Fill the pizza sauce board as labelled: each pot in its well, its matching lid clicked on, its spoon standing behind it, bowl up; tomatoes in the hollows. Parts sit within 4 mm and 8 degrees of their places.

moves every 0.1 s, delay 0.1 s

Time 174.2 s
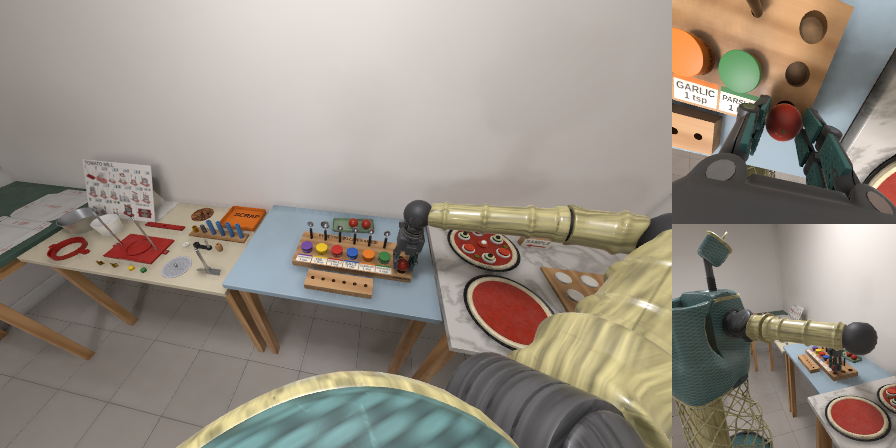C541 R565663384500600500599500483044e663573323 E476541

hold
hold
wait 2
R499499500
hold
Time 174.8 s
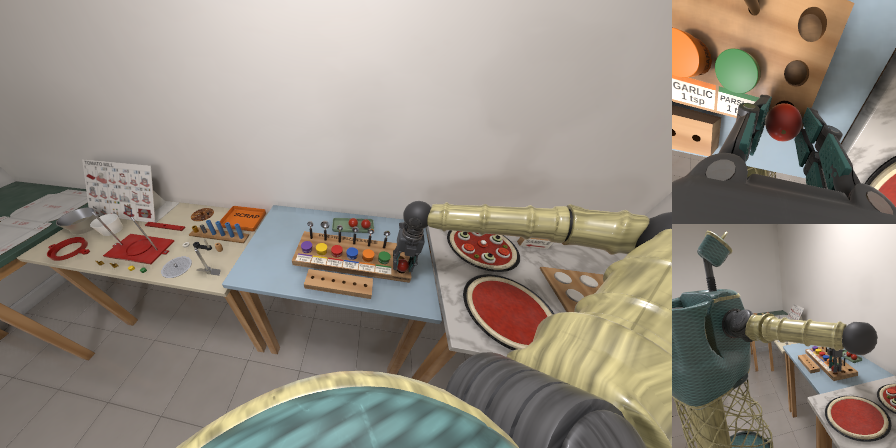C541 R565664384500600500598500482044e663573323 E476541

hold
hold
R500503500
R501506501
R501508501
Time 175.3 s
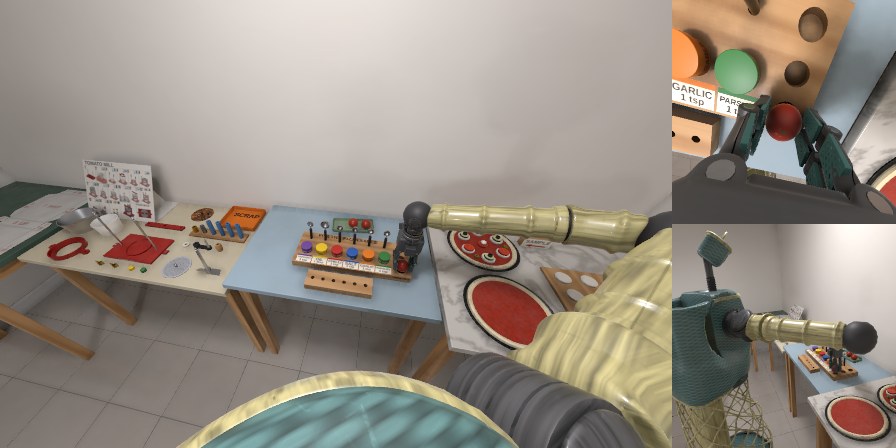C541 R565665385500600500598500482044e663573323 E476541

R500507500
R499505499
R499503499
hold
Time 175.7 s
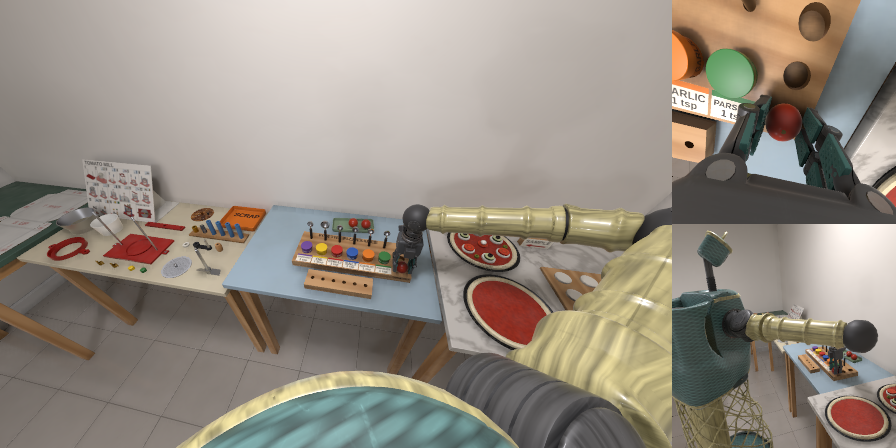C541 R565668385500600500598500482044e662572325 E476541

hold
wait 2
R499499499500500500508
hold
hold
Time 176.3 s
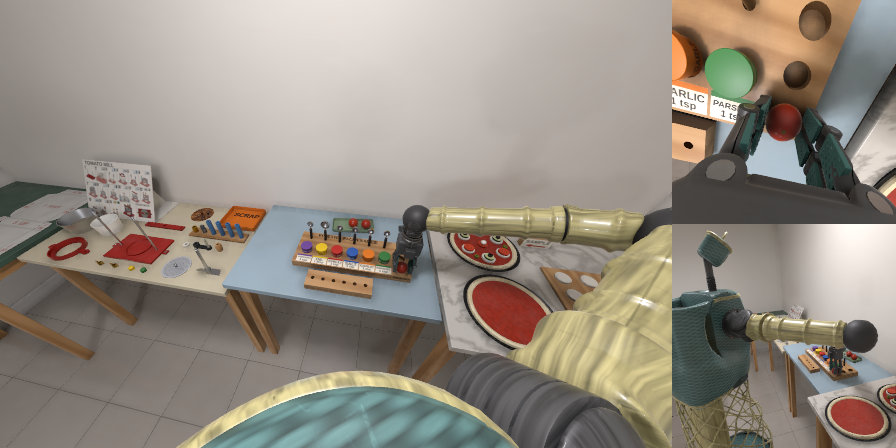C541 R565668385500600500598500482045e662572325 E476541

R500500500
R500499500
R500492500
R499483500500499500500
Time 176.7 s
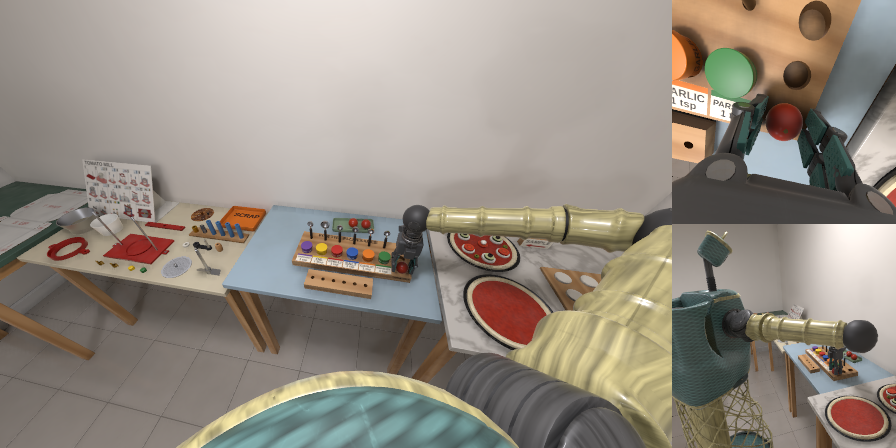C541 R565668385500600500598500482052e662572324 E476541

R498472501500496500500
R496464505500492500505
R489462517500487500500
R482465529500484499500
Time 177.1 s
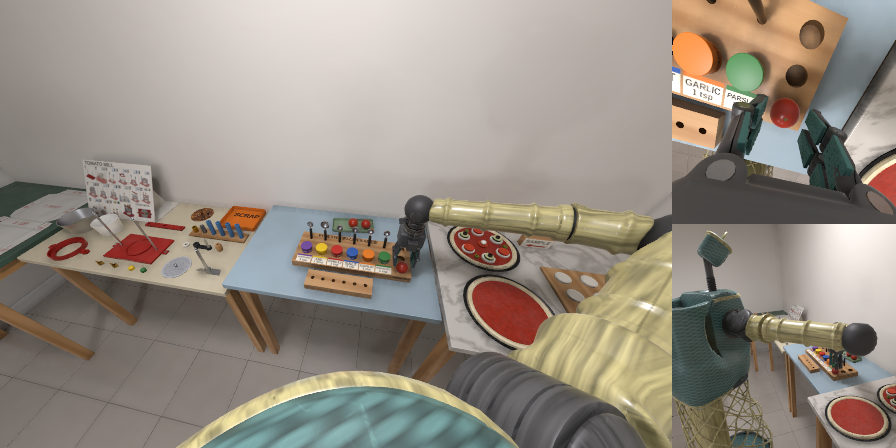C541 R564657386500600500599500488055e663573322 E476541

R476472538500482499500e471457537
R474480542500482500500
R473486543500482500500
R473489545501482500500
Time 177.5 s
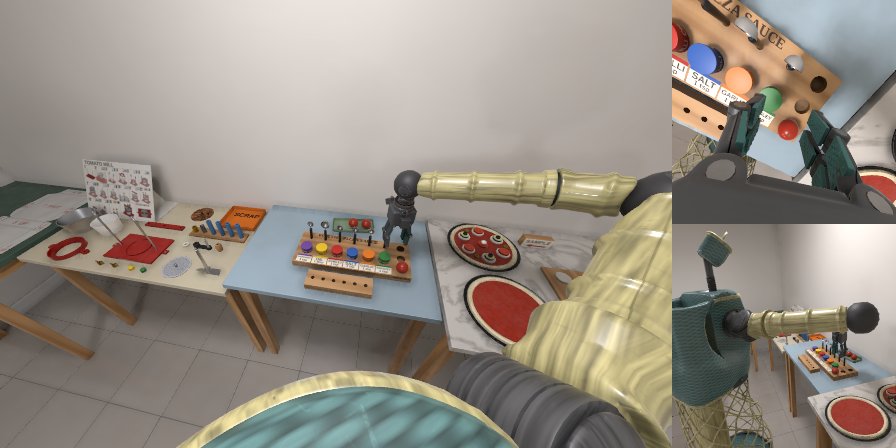C541 R556645401500600500599500514057e652557336 E476541

R473493546501481500500e460476535
R473495545500481500500e460483533
R473498545500482501500e460488531
R473500546501482501500e459492530
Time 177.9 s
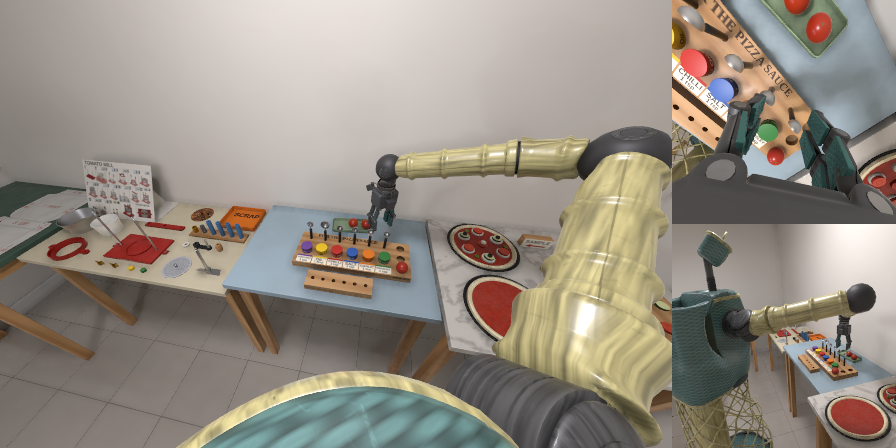C541 R544642420501600499591500541057e634545352 E476541

R473503545501482500500e459497529
R473507545501482500500e458502528
R475514544501482500500e459509527
R477521541501482500500
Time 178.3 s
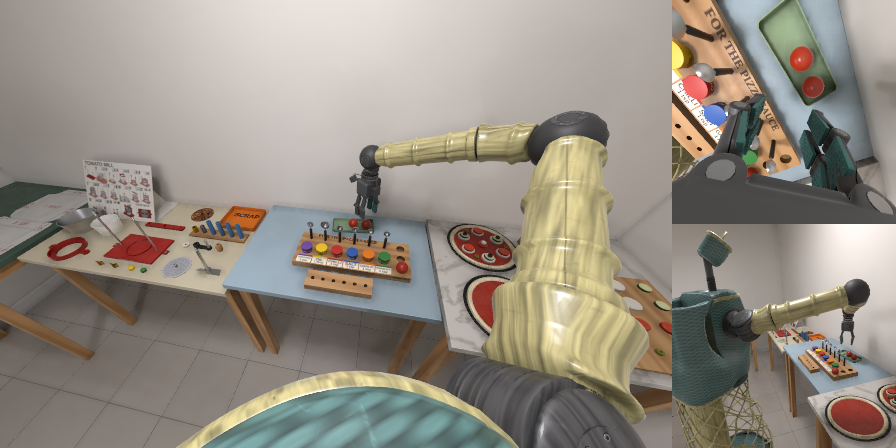C541 R532643440500600499577501564057e616543365 E476541

R481530533502482500500
R486536524502483500500
R493532514501487501500
R499524506501491501500e495515505
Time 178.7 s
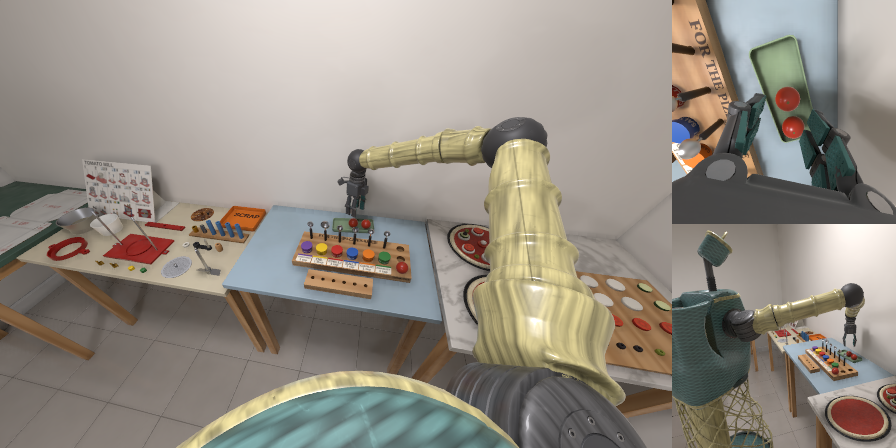C541 R523655454500600499557501582057e599550375 E476541

R502514501e501511502
R502505499501499500500
hold
hold
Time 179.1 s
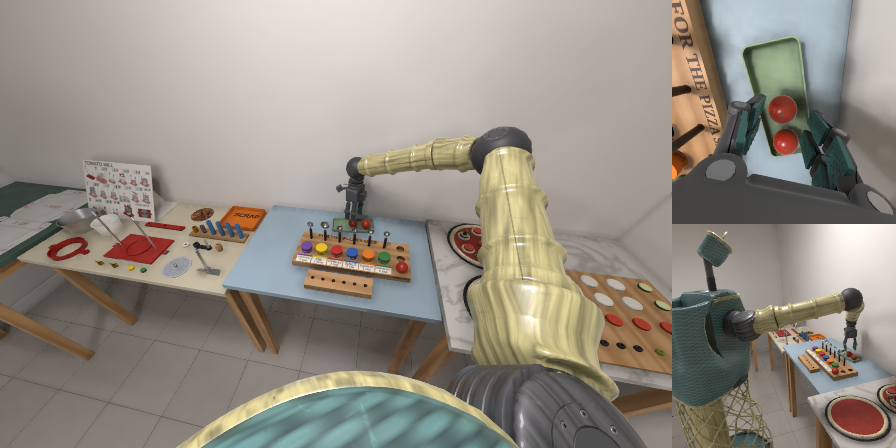C541 R522662456499600500550501586057e598554376 E476541

hold
R500499500
R500499500
R500499500
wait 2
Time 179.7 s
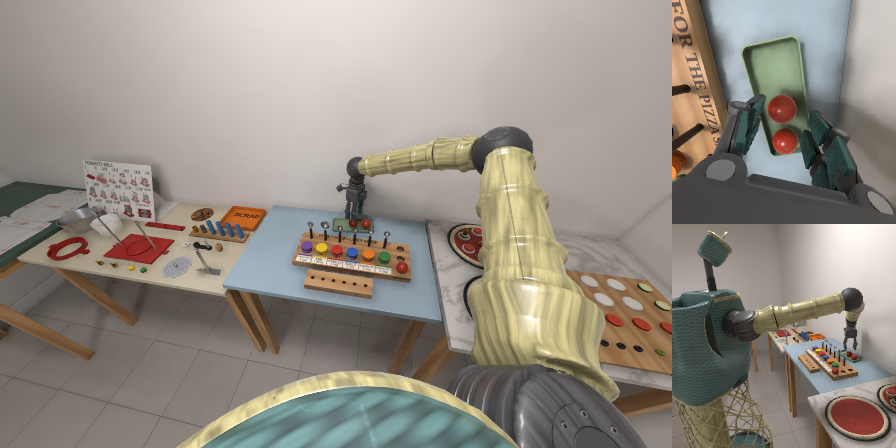C541 R523662456499600500551500586057e598554376 E476541

R499505498
R498511497
R498518497500500499500
R500520499
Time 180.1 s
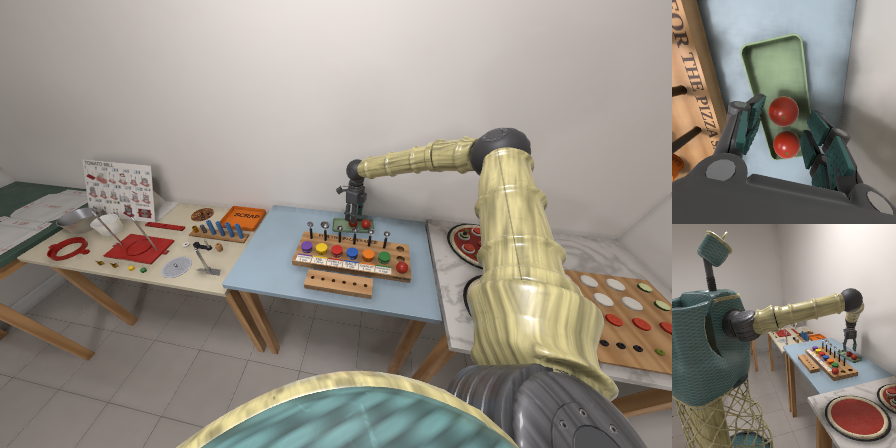C541 R522665456499600500550500586057e597555377 E476541

R500519499
R499514499
R499507499
R499502499
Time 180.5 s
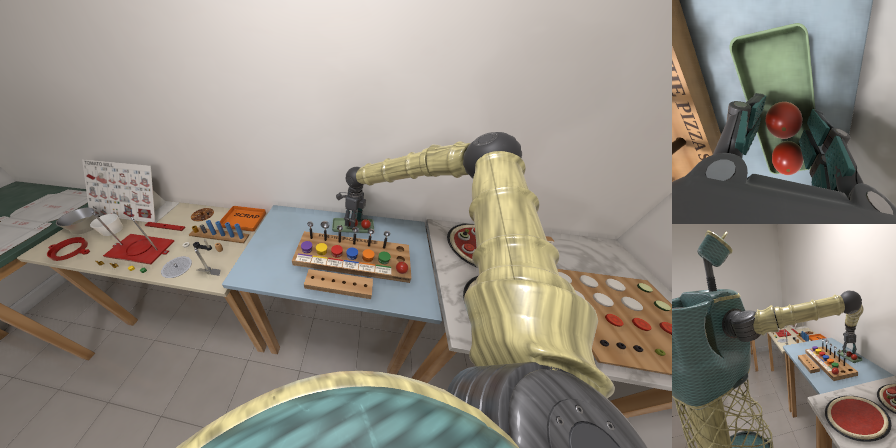C541 R522673455500600500551500586057e595558378 E476541

hold
R500500499500500500486
R500500500
hold
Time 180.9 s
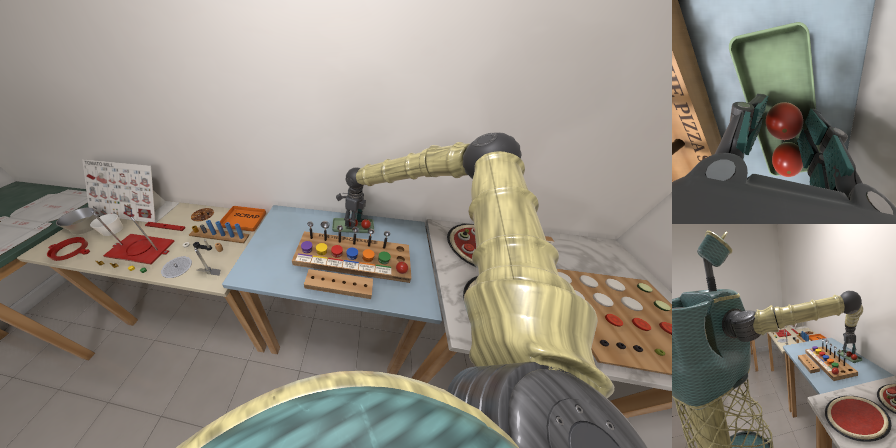C541 R522673455500600500551500586045e595558378 E476541

hold
hold
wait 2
Re502504500
R499500499
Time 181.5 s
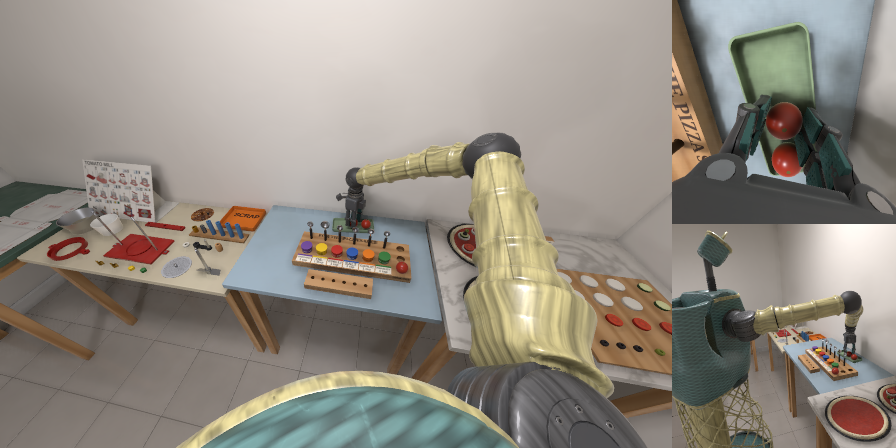C541 R522673455500600500551500586044e595558378 E476541

hold
hold
R500489499500503500500
R501476497500506500500
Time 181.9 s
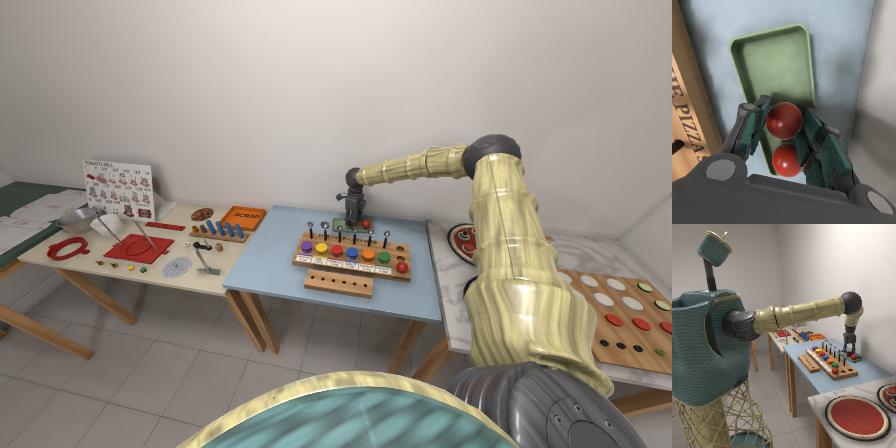C541 R522673455500600500551500586044e595559378 E476541

R504462493500511500500
R509453487500516500500e521476487
R515452479500518500500e531476481
R522458472500519500500e537478477
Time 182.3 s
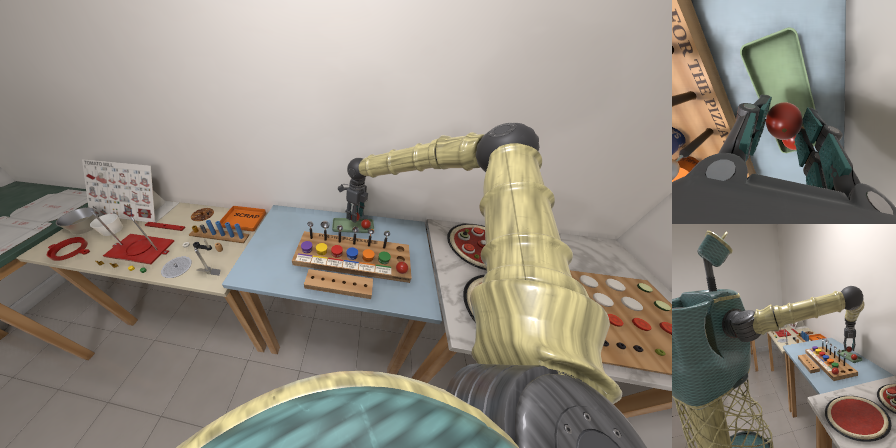C541 R524659452500600500564500577044e601551374 E476541

R527466466499519500500e542483473
R530473462499519500500e545488470
R532480458499519500500e546494468
R534485457499519500500e547501466
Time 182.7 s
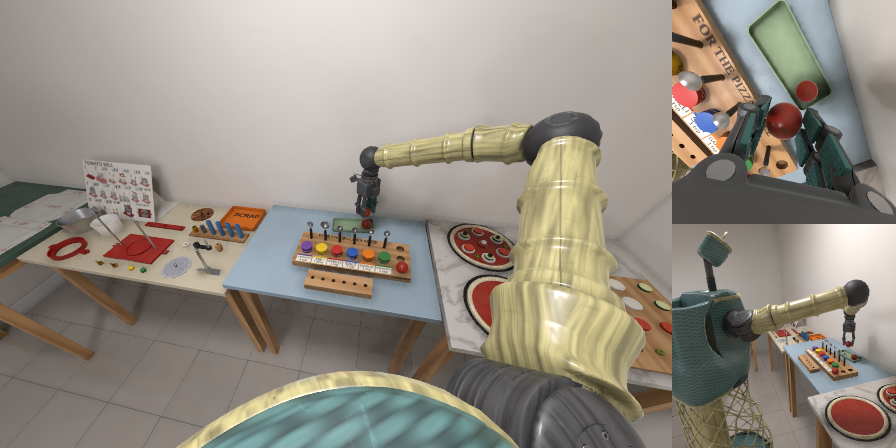C541 R535644439500600501582500557044e619543363 E476541

R535490456499518499500e547509465
R535494456499518499500
R534501455499519500500
R534508456499519500500
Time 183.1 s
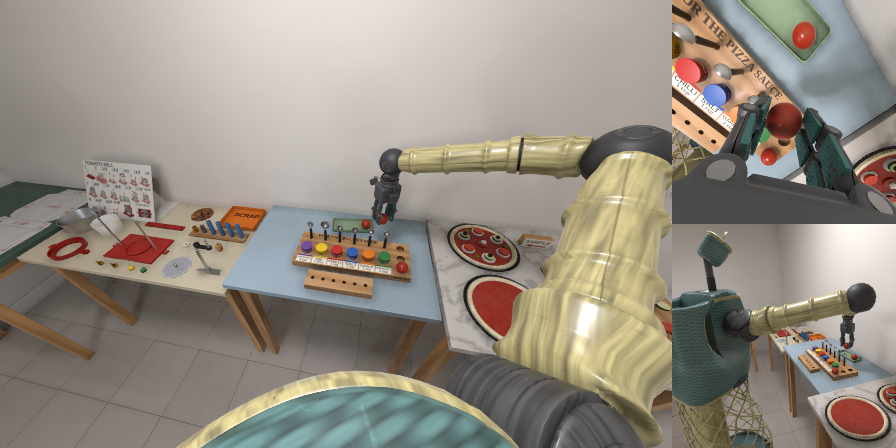C541 R550639420500600501595500532044e639546347 E476541

R532519459499519500500e539538463
R528530464499519499500e532541468
R521541473499519499500
R513545483499517500500
